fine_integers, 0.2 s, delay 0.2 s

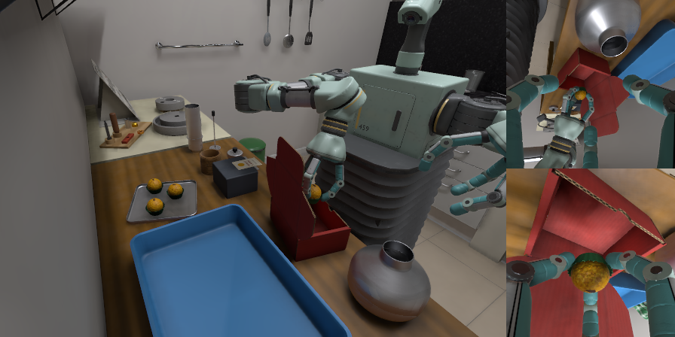R 427 47 121, 38 10 -92, 25 95 20, 40, tips 0 -29 146, 24 14 146, -24 14 146. L 374 290 250, 26 -50 -82, 73 66 -17, 81, tips 0 49 147, 42 -24 147, -42 -24 147. Base. Camera 884 400 503, -53 -69 -50, -80 60 2
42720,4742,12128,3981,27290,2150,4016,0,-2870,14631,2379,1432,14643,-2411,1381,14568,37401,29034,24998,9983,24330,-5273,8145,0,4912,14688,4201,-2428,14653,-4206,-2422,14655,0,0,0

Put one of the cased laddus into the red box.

45380,8329,10644,3619,27203,2366,2529,0,-2544,14501,1876,1110,14476,-2110,1094,14468,37395,29010,24996,9986,24326,-5282,8176,0,4988,14701,4270,-2463,14589,-4270,-2461,14591,0,10,4
